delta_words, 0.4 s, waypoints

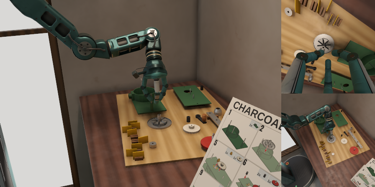R 37 447 1078, -1 100 0, -9 0 100, 25, tips 0 -21 152, 18 10 152, -18 10 153. Base. Camera 562, -2 37 93, 100 5 0

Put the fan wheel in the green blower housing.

R left 2 up 2 away 1 tipaway 0 open 1i500500500m500500500 B521500484
